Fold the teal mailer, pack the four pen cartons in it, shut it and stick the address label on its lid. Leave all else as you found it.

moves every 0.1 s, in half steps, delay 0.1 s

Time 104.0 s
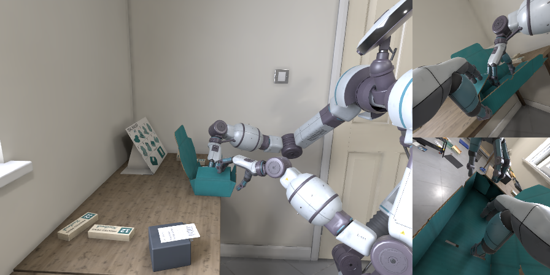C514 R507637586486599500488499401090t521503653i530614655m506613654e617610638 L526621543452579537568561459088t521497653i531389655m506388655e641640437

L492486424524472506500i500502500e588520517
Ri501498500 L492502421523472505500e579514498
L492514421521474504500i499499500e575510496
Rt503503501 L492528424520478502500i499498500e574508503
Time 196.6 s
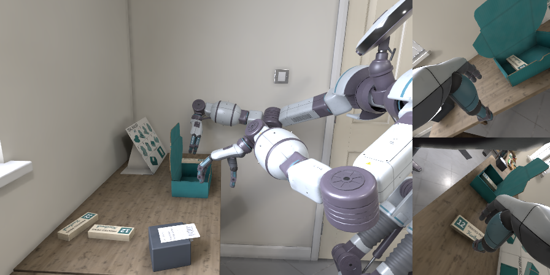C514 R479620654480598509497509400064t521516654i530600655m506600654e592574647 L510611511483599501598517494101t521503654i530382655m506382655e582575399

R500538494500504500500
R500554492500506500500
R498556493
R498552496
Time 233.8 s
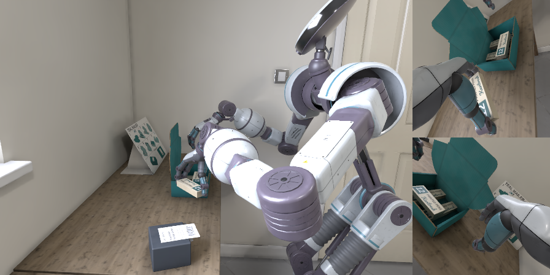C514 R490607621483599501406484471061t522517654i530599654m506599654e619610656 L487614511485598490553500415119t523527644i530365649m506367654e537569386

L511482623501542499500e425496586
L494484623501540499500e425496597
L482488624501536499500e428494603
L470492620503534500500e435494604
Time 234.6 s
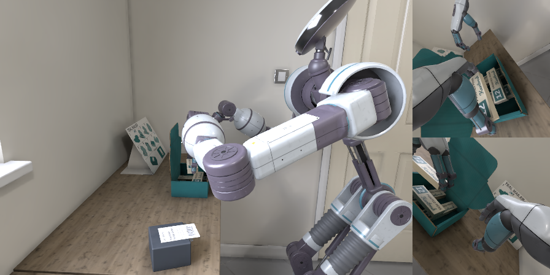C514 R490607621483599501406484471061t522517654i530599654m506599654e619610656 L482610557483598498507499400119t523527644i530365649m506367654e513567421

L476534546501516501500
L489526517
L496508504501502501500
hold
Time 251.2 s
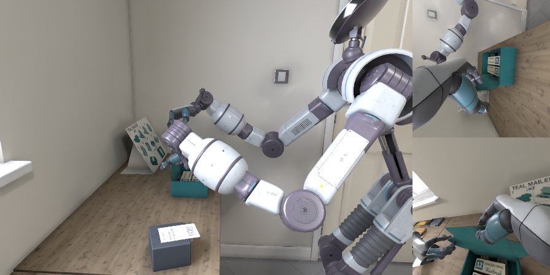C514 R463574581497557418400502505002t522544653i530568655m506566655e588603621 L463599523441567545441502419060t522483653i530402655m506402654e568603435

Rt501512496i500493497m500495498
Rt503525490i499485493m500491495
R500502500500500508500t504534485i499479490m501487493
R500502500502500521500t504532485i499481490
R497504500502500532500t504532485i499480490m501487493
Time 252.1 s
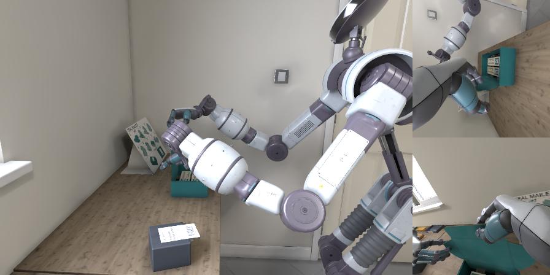C514 R461574581480555419404472505000t524548652i534566654m506563654e596609620 L463598523441567545441502419060t522483653i530402655m506402654e568603435

R482526502501500542500t500531486i494477489m501491495e528522491
R482534502501500542500e528520499
R482542502503500541500t501530486i496476489m501491495e522520491
R482548502503500541500e518518487
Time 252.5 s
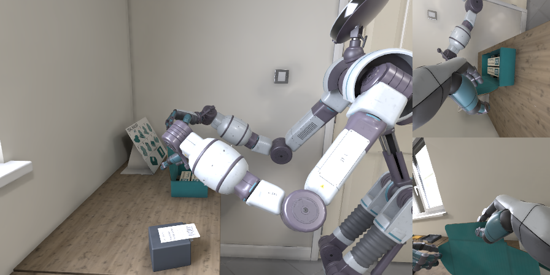C514 R458575581466549419415448505000t527550651i533570655m506562653e600611619 L463598522441567545441502419060t522483653i530402655m506402654e568603435

R480548501504500542500e514512491
R482548502501500542500e510510487
R484552502500500541500e503514470 L496502502500500500500
R487554502501502540500e494518445
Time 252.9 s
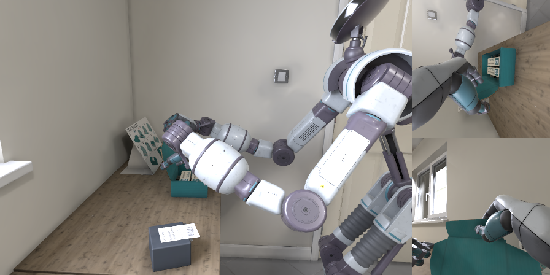C514 R454579581453538420434425503000t530556649i524571655m505565654e601613618 L463598522441567545441502419060t522483653i530402655m506402654e568603435

R490554502501502540500
R490552502501500540500 L496500502
R492550503501500540500
R492546503502498535500
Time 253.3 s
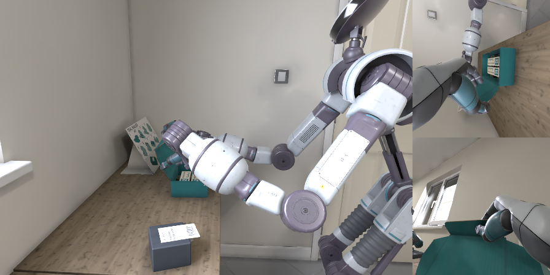C514 R452585581443524421459409502000t529556650i524571655m505569656e598615605 L463598522441567545441502419060t522483653i530402655m506402654e568603435

R494544503501498531500
R496534502501498523500
R499526501
hold
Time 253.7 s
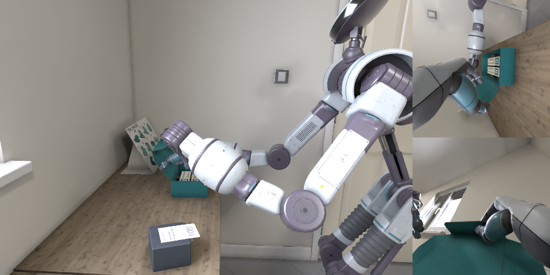C514 R450590581439510421483401501000t528555650i524571655m505570656e591612597 L463598523441567545441502419060t522483653i530402655m506402654e568603435

hold
hold
hold
hold
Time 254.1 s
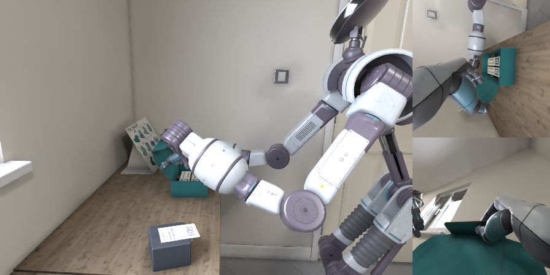C514 R450591581439509421484401501000t528555650i524571655m505570656e590611597 L463598523441567545441502419060t522483653i530402655m506402654e568603435

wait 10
Rt499524488m502482491
hold
hold
hold
hold
R509504503500498489500t499513495i504486495m502491496
R517494502499498480500t501500500i500499500m500499500e541522530
R523486502499500475500t500499500i499501500m500501500e554526551
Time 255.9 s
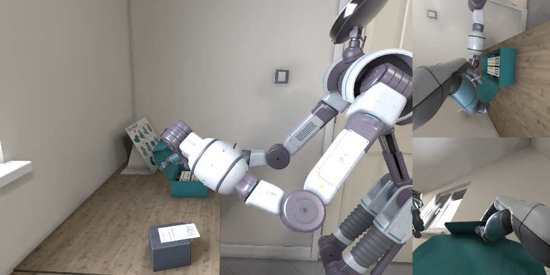C514 R450590581439511421481402501000t529554651i526572655m504570656e591612598 L463598523441567545441502419060t522483653i530402655m506402654e568603435

R524480501498500473500i499501500e553522555
R524478501496500475500t499500499i499500499m500499499e547514558
R524478501498498476500t500499500m500499499
R527480501498498476500t499495500i499503499m500503499
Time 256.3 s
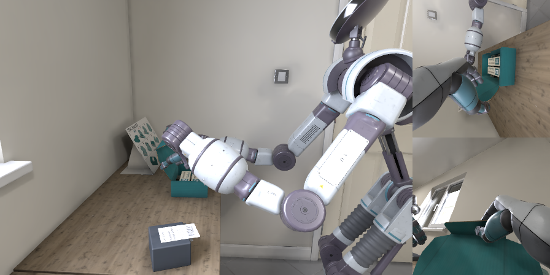C514 R456585581443522421462407502000t528553650i524575655m504573657e603616611 L463598523441567545441502419060t522483653i530402655m506402654e568603435

R528478502498500476500t497488502i502506499m501510499
R530478503498500476500t495483502i505510498m502512497
R530474506499500477500t495482502i505509499m502511498
R535472522498500482500t496483501i504509500m501508499
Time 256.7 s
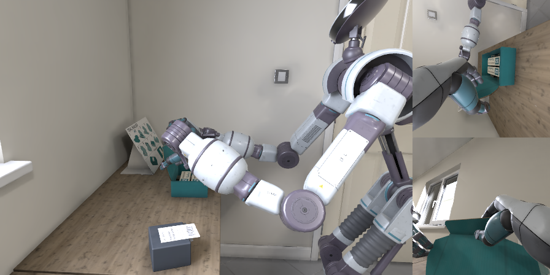C514 R462581582447530421448415503026t524537652i528583654m506584654e610616623 L463598523441567545441502419060t522483653i530402655m506402654e568603435

R539474540500500489500t498485501i502509501m500508501
R544474558501498496500t498487501i501510501m500509501e534486563
R542478567506494503500t499489500i500510500m500510500e526484554
R529490571517482514500
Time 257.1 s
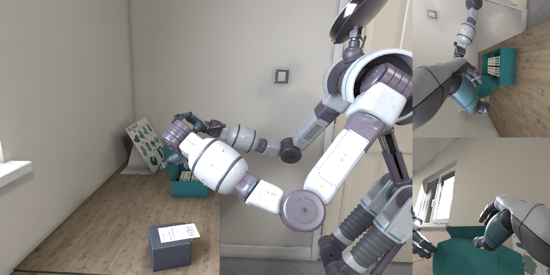C514 R469576590449533421443418502051t522522653i530593655m506593655e616614633 L463598523441567545441502419060t522483653i530402655m506402654e568603435

R516502567528472526500t500497500
R508510562535466533500
R503516555538464533500
R502514554538464533500
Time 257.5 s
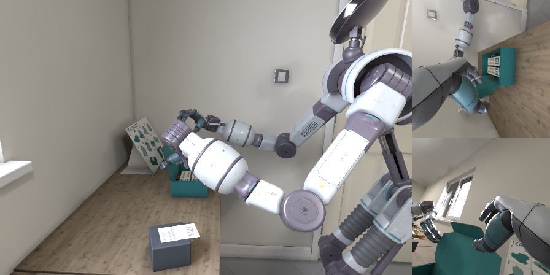C514 R473578604458542420464411472060t521517653i529598654m506598654e608606640 L462598523441567545441502419060t522483653i530402655m506402654e568603435

R503514552538464533500
R500518547539464534500
R494520538541464533500
R487524526541464533500e426410523
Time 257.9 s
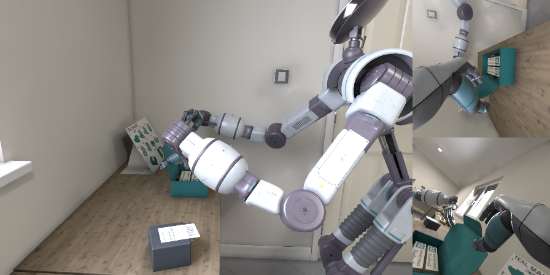C514 R474581613465552422491415448060t521518653i529598654m506598654e598596644 L463598523441567545441502419060t522483653i530402655m506402654e568603435

R481528518539464531500e425408515
R475534506541464533500e422410501
R470536499541466533500
R467536494541466533500
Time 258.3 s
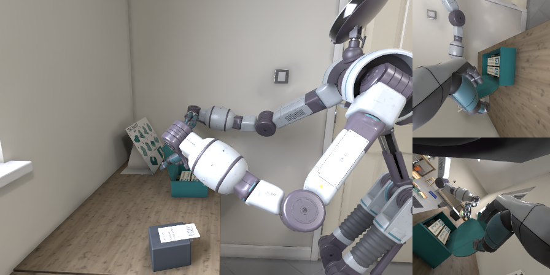C514 R470588616469564429524434429060t521518653i529598654m506598654e583579647 L463598523441567545441502419060t522483653i530402655m506402654e568603435

R467536491539466531500
R469536490538466530500
R471536492536470529500
R476528496530476523500
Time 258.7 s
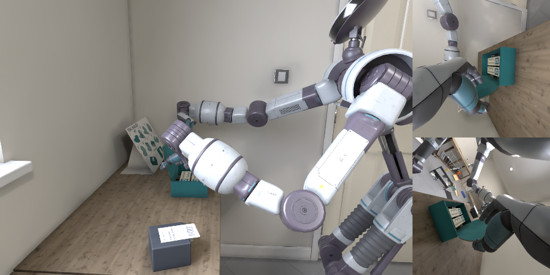C514 R464596615469573439554461425060t521518653i529598654m506598654e569564641 L463598523441567545441502419060t522483653i530402655m506402654e568603435

R483520498523482516500
R490510499513490510500
hold
hold
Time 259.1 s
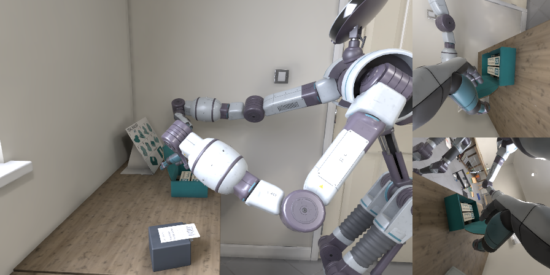C514 R460599615467577446565477428060t521518653i529598654m506598654e564557637 L463598523441567545441502419060t522483653i530402655m506402654e568603435

hold
hold
R500500492502498504500 L493502504500502494500
R498500482500494508500 L488502510500502486500
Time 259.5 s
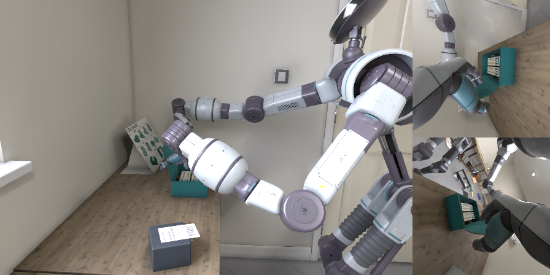C514 R460599615467577446565478428060t521518653i529598654m506598654e564557637 L463598523441567545441502419060t522483653i530402655m506402654e568603435

R495502473500492511500 L483500515501502482500
R493502472499494510500 L484500517499502480500
R496500469500496508500 L484502523501504482500
R499498469 L487502529501504484500
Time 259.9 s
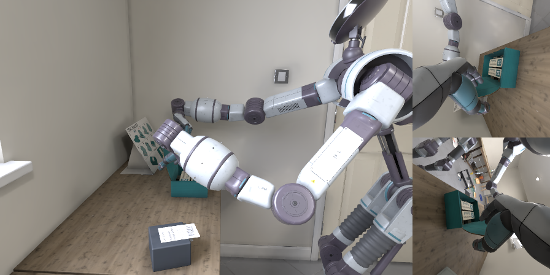C514 R459599610464575445570483431060t521518653i529598654m506598654e564559636 L460599526451574546440510420060t522483653i530402655m506402654e562600439

R500500467499498501500 L493502534
R499502469 L498500537498500496500
R499500469 L500500538
R499500475 L500498533
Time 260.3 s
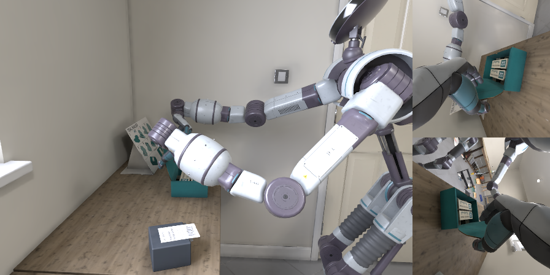C514 R459599603463574444571483431060t521518653i529598654m506598654e565563635 L459599533456576547440514421060t522483653i530402655m506402654e558598445

R501500484 L502500521
L502500510
hold
hold
hold
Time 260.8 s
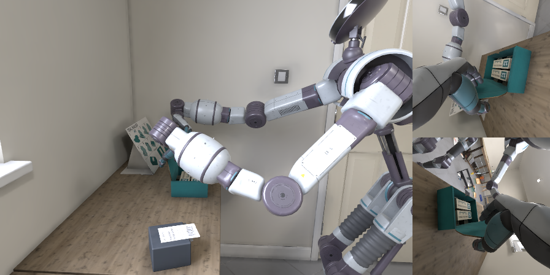C514 R459599601463574444571483431061t521517653i529598654m506598654e565564634 L459599536456576547440514421060t522483653i530402655m506402654e557598448

R501502499503516500500t500505500i500497500m500497500e526522525 L499500501500492500500i500503500m500503500
R501502496504530498500t500506500i500495500m500495500 L497498503501486499500i500505500m500505500
R506500497506538497500t500501500 L499498504500482497500
R504496496504540498500i500496500m500495500 L500496506499480499500i500505500m500505500
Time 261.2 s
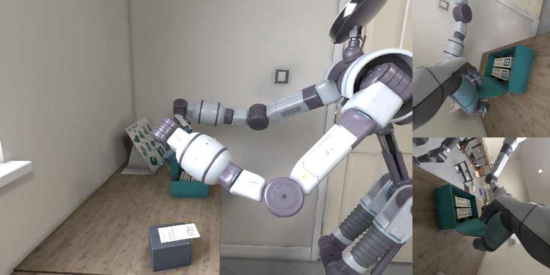C514 R459600601456576453558485420053t521521653i529594654m506594654e572571639 L458599537453577544446514417056t522483653i530406655m506406654e558599447

R505496494504538498500i500496500m500495500 L502496504499478499500i500505500m500499500
R510496495501534499500i500496500 L506496503500476497500i500505500
R514494497500532500500i501496500m500501500 L513496501501474499500i500505500
R517492497497530500500i501496501m500501500 L517494499501474499500i500505500
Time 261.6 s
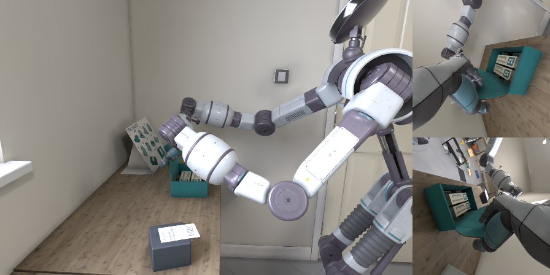C514 R460599600448578465540486409053t521518653i529590654m506593655e580577644 L459599537449578536459515410054t521483654i530411655m506405654e561601447

R518492498499528499500i500496501 L520494502501474499500i500505500
R517492497499526499500i500496500 L517494505500474497500i500505500
R515496492499526499500i500493500 L516496507500474497500i500505500
R515496492498524496500i500493500 L516496507500476497500i500505500e519520509
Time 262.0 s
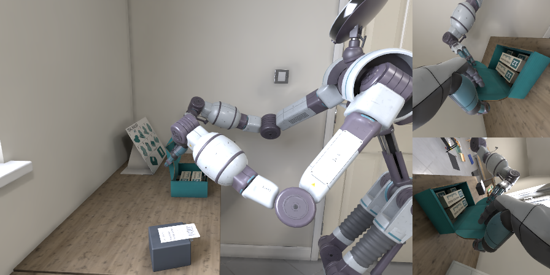C514 R463598600444579475522485404052t521517653i530585655m506594655e589583648 L462598537444579527476515404052t521483654i530418655m506405654e566605445

R515496492498522496500i500494500 L516496507501478496500t500499500i500505500
R514496491498520496500i500493500 L514496508501480496500i500505500
R507498490500514497500i500493500e514504511 L507496510500486497500i500505500
R502500489i500494500 L502500513i500505500
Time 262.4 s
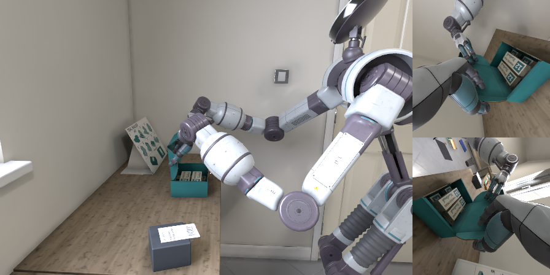C514 R466597599443580483507484402047t521517653i530577655m506593655e595587651 L465597538443580519491517402049t521484654i530424655m506405654e570609447

R498504487501502499500i500493500 L498502511499498499500i500505500
R495504487i500493500 L496504513499498499500i500505500
R495504487499502499500i500493500 L496504513499498499500i500505500
R495504487499502499500t501505500i500498499m500499500 L496506513499498499500i500506500
